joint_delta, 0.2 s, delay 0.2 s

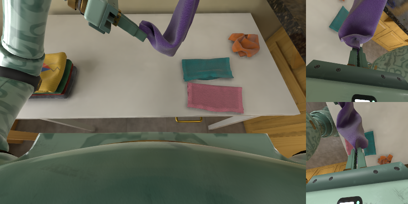R joints 137 27 -96 92 -100 125 -67, 450 -114 1194, 0 0 -100, 100 -1 0, 5. L joints 63 29 -34 120 125 -104 38, 417 32 1077, -3 -77 -63, -93 -20 30, 4. Torso joints 283. Base. Head 0 69. Camera 144 0 1292, 36 0 -93, 0 -100 0

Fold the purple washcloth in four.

R469525503547492467535495 L695516398422645372530502 B500500500
